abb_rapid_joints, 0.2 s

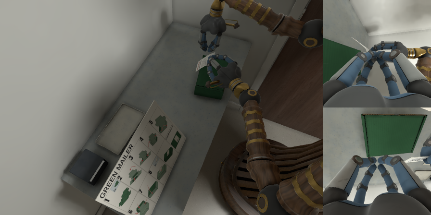R joints -2 25 -10 82 15 -106 -56, 694 -91 169, -5 18 -98, 32 93 16, 13, tips 0 -16 179, 17 0 179, 0 16 179, -16 0 179. L joints -87 -29 35 106 107 30 131, 603 7 214, 91 -39 -14, 34 51 79, 9, tips 0 11 178, 10 -2 180, 2 -17 180, -12 -1 179. Torso joints 608. Base. Camera 263 650 972, 39 -33 -86, -73 -68 -7
T_ROB_R: MoveAbsJ [-2.2,24.6,-9.6,81.6,15.4,-105.7,-56.3], vmax, fine, tool0;
T_ROB_R: g_MoveTo 13.4;
T_ROB_R: Set_thumb [0.0,-16.5,178.9];
T_ROB_R: Set_index [16.6,-0.3,179.0];
T_ROB_R: Set_middle [0.1,16.5,178.7];
T_ROB_R: Set_ring [-16.2,-0.1,179.1];
T_ROB_L: MoveAbsJ [-87.4,-29.5,34.7,105.5,106.6,30.5,131.2], vmax, fine, tool0;
T_ROB_L: g_MoveTo 8.6;
T_ROB_L: Set_thumb [0.0,10.7,177.7];
T_ROB_L: Set_index [9.6,-2.2,180.1];
T_ROB_L: Set_middle [2.1,-17.5,179.9];
T_ROB_L: Set_ring [-11.8,-0.8,178.9];
Set_torso [607.8];
Set_base [0.0,0.0,0.0];

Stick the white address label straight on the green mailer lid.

T_ROB_R: MoveAbsJ [-3.4,26.3,-10.3,79.1,15.0,-106.3,-55.6], vmax, fine, tool0;
T_ROB_R: g_MoveTo 13.2;
T_ROB_R: Set_thumb [0.0,-15.9,178.2];
T_ROB_R: Set_index [16.4,-0.8,178.5];
T_ROB_R: Set_middle [0.0,16.8,178.9];
T_ROB_R: Set_ring [-16.3,-0.7,178.7];
T_ROB_L: MoveAbsJ [-88.4,-24.8,33.3,100.9,102.1,31.9,134.8], vmax, fine, tool0;
T_ROB_L: g_MoveTo 0.0;
T_ROB_L: Set_thumb [0.0,7.6,176.3];
T_ROB_L: Set_index [5.7,-6.0,178.0];
T_ROB_L: Set_middle [-0.3,-10.6,176.1];
T_ROB_L: Set_ring [-7.0,-1.8,176.8];
Set_base [0.0,-0.1,0.0];
